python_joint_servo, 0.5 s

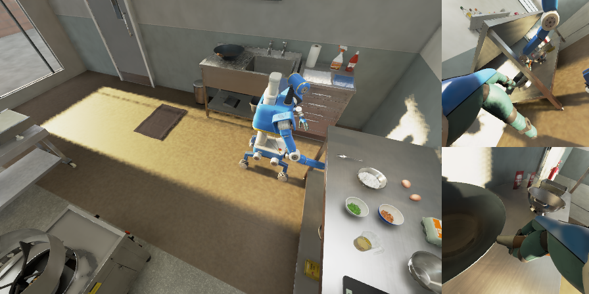R joints 27 16 -5 60 -13 -62 98, 681 -347 146, 37 19 -91, 23 -97 -10, 0, tips 13 43 122, 23 50 125, 5 49 122. L joints -41 21 15 134 87 -63 -68, 295 226 295, 30 -36 -88, -57 67 -47, 96, tips 15 12 123, 21 -106 124, 4 -106 125. Torso joints 257. Base. Camera 70 -1554 1724, -28 60 -75, 92 40 -2
right.servo_j([0.474, 0.275, -0.079, 1.041, -0.235, -1.080, 1.715])
right.gripper.move(0.000)
right.move_thumb(0.013, 0.043, 0.122)
right.move_index(0.023, 0.050, 0.125)
right.move_middle(0.005, 0.049, 0.122)
left.servo_j([-0.715, 0.366, 0.255, 2.338, 1.526, -1.099, -1.185])
left.gripper.move(0.096)
left.move_thumb(0.015, 0.012, 0.123)
left.move_index(0.021, -0.106, 0.124)
left.move_middle(0.004, -0.106, 0.125)
torso.move(0.257)
base.move(0.000, 0.000, 0.000)

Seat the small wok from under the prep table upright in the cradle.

right.servo_j([0.256, 0.301, -0.040, 1.496, -0.213, -1.243, 1.664])
right.move_thumb(0.022, 0.074, 0.105)
right.move_index(0.018, 0.023, 0.109)
right.move_middle(0.005, 0.042, 0.118)
left.servo_j([-0.717, 0.364, 0.256, 2.338, 1.529, -1.099, -1.191])
